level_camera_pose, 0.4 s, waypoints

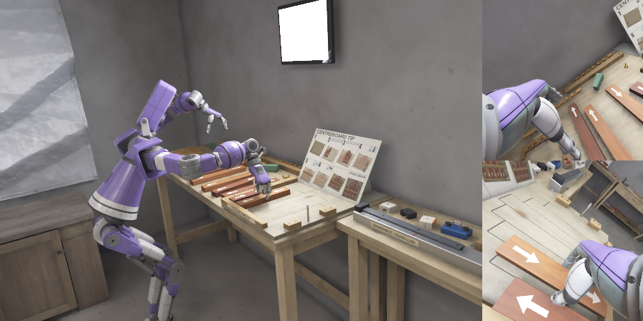R 34 649 1636, -11 97 21, 48 24 -84, 36, tips 15 12 124, 15 83 126, 6 43 74, -10 40 66. L -184 437 2150, 0 100 0, -87 0 -48, 96, tips 15 12 123, 21 -106 124, 4 -106 125, -13 -107 122. Base. Camera 703, -3 28 96, 99 10 0
R509662659489597521548524416036t500500500i500500500m500500500r500500500 L454609788500600500413500452096t500500500i500500500m500500500r500500500 B500500500

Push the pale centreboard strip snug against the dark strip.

R506662663488597520548524416035t500499500i500498500r500500499
